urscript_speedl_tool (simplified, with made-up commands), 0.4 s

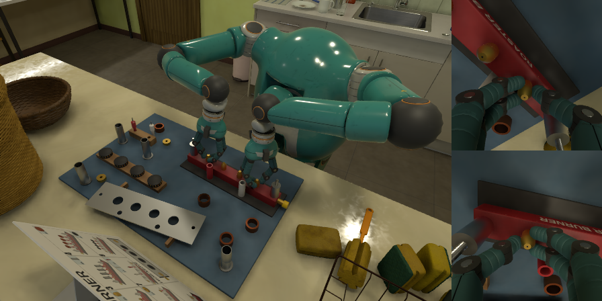R -41 615 650, -10 99 -5, 93 8 -35, 8, tips 0 -14 146, 12 12 146, -12 10 145. L 108 616 551, 0 99 -11, 98 2 21, 8, tips 0 14 145, 12 -10 146, -12 -12 147. Base. Camera 683, 2 67 74, 100 -2 0

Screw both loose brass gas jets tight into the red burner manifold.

right: speedl(in_tool([0.000, -0.001, 0.001, 0.00, 0.00, 0.00]), a=5)
right: rq_move(221)
right: set_thumb([0.000, -0.017, 0.002])
right: set_index([0.000, 0.012, 0.001])
right: set_middle([0.000, 0.011, 0.001])
left: speedl(in_tool([0.000, 0.000, 0.000, 0.00, 0.00, 0.00]), a=5)
left: rq_move(224)
left: set_thumb([0.000, 0.012, 0.002])
left: set_index([0.000, -0.010, 0.001])
left: set_middle([0.000, -0.012, 0.002])
set_base([0.000, 0.000, 0.000])
